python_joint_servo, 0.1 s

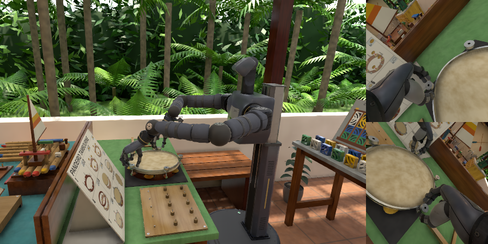R joints 85 31 -90 107 54 -67 57, 546 -28 72, 0 -1 -100, 91 42 0, 34, tips 14 22 124, 24 71 125, 6 71 126, -10 41 62, -22 40 56. L joints 87 38 -91 77 68 -55 36, 693 201 70, 0 0 -100, -98 18 0, 33, tips 15 -23 124, 24 -71 125, 6 -70 125, -10 -41 61, -22 -40 56. Torso joints 610. Base. Camera 652 1300 581, -17 -95 -26, -99 17 4
right.servo_j([1.479, 0.544, -1.569, 1.863, 0.950, -1.173, 1.003])
right.gripper.move(0.034)
right.move_thumb(0.014, 0.022, 0.124)
right.move_index(0.024, 0.071, 0.125)
right.move_middle(0.006, 0.071, 0.126)
right.move_ring(-0.010, 0.041, 0.062)
right.move_little(-0.022, 0.040, 0.056)
left.servo_j([1.516, 0.669, -1.594, 1.348, 1.186, -0.955, 0.624])
left.gripper.move(0.033)
left.move_thumb(0.015, -0.023, 0.124)
left.move_index(0.024, -0.071, 0.125)
left.move_middle(0.006, -0.070, 0.125)
left.move_ring(-0.010, -0.041, 0.061)
left.move_little(-0.022, -0.040, 0.056)
torso.move(0.610)
base.move(0.000, 0.000, 0.000)

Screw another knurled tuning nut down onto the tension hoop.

right.servo_j([1.549, 0.594, -1.640, 1.797, 1.223, -0.922, 0.544])
right.move_thumb(0.015, 0.022, 0.124)
right.move_index(0.023, 0.071, 0.125)
right.move_ring(-0.010, 0.041, 0.063)
right.move_little(-0.021, 0.039, 0.060)
left.servo_j([1.550, 0.613, -1.637, 1.372, 1.017, -1.129, 1.068])
left.move_index(0.023, -0.071, 0.125)
left.move_middle(0.007, -0.071, 0.125)
left.move_ring(-0.010, -0.039, 0.065)
left.move_little(-0.021, -0.039, 0.060)
torso.move(0.607)
